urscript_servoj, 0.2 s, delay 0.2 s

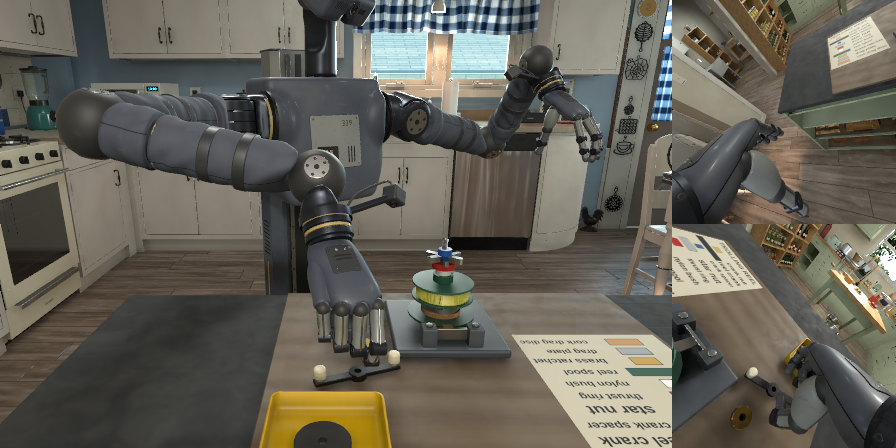R joints 97 52 -107 105 54 -65 76, 592 -251 42, 0 0 -100, 98 -19 0, 17, tips 17 24 107, 17 70 108, 7 43 74, -10 41 66, -22 39 60. L joints -12 73 51 127 82 -98 24, 378 425 211, 0 0 -100, -100 0 0, 96, tips 15 12 123, 21 -106 124, 4 -106 125, -13 -107 122, -28 -104 102. Torso joints 582. Base. Camera 989 -514 344, -83 49 -28, 51 86 0
servoj([1.6874, 0.9129, -1.8612, 1.8413, 0.9490, -1.1275, 1.3227]) # right
rq_move(209) # right
set_thumb([0.017, 0.024, 0.107]) # right
set_index([0.017, 0.070, 0.108]) # right
set_middle([0.007, 0.043, 0.074]) # right
set_ring([-0.010, 0.041, 0.066]) # right
set_little([-0.022, 0.039, 0.060]) # right
servoj([-0.2020, 1.2770, 0.8977, 2.2190, 1.4338, -1.7091, 0.4130]) # left
rq_move(0) # left
set_thumb([0.015, 0.012, 0.123]) # left
set_index([0.021, -0.106, 0.124]) # left
set_middle([0.004, -0.106, 0.125]) # left
set_ring([-0.013, -0.107, 0.122]) # left
set_little([-0.028, -0.104, 0.102]) # left
set_torso([0.582])
set_base([0.000, 0.000, 0.0000])

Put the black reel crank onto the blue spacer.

servoj([1.6547, 0.9082, -1.8665, 1.8331, 0.9149, -1.1086, 1.3418]) # right
set_middle([0.007, 0.043, 0.073]) # right
set_little([-0.021, 0.039, 0.059]) # right
servoj([-0.2022, 1.2782, 0.8968, 2.2189, 1.4339, -1.7083, 0.4139]) # left
set_base([0.000, 0.000, 0.0004])
